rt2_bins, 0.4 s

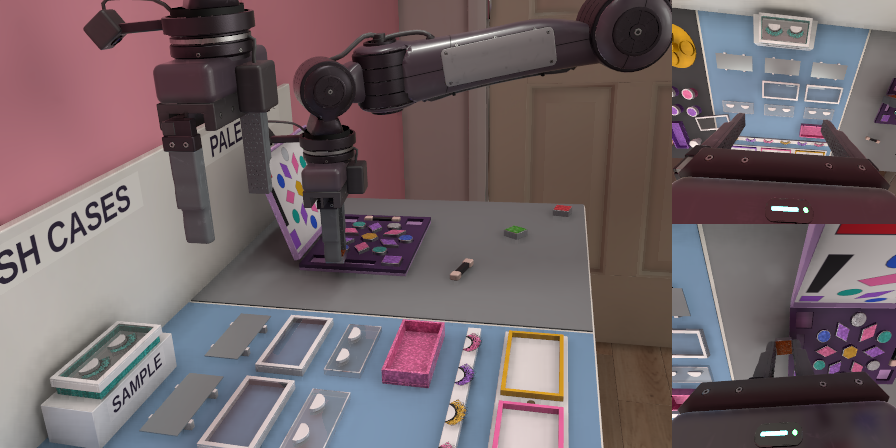R 483 -105 40, 0 0 -100, 10 -100 0, 23. L 469 202 208, 0 0 -100, 0 -100 0, 110. Base. Camera 212 715 391, 29 -89 -35, -96 -29 -7

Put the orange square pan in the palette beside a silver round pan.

0 96 39 132 128 128 119 215 128 128 128 128 128 128 0 128 128 128
